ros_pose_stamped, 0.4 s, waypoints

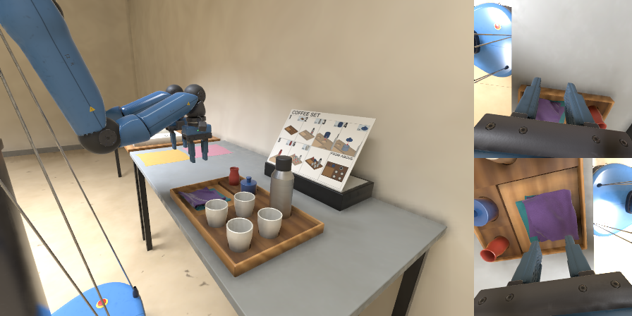R 482 -103 984, 3 -1 -100, -100 -1 -3, 39. L 482 109 984, 3 -1 -100, 100 1 3, 39. Base. Camera 168 -848 1233, 52 80 -30, 84 -54 2
right_pose: {position: {x: 0.4815, y: -0.1034, z: 0.9838}, orientation: {x: -0.711, y: 0.703, z: -0.013, w: 0.009}}
right_gripper: {position: 0.0387}
left_pose: {position: {x: 0.4816, y: 0.1088, z: 0.9837}, orientation: {x: 0.705, y: 0.709, z: 0.009, w: 0.015}}
left_gripper: {position: 0.0390}
base: {forward: 0.0000, left: 0.0000, turn_left: 0.000}

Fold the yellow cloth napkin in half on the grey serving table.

right_pose: {position: {x: 0.4873, y: -0.0951, z: 0.9881}, orientation: {x: -0.711, y: 0.703, z: 0.000, w: -0.002}}
left_pose: {position: {x: 0.4862, y: 0.1267, z: 0.9875}, orientation: {x: 0.706, y: 0.708, z: 0.001, w: 0.003}}
base: {forward: 0.0001, left: 0.0002, turn_left: 0.000}
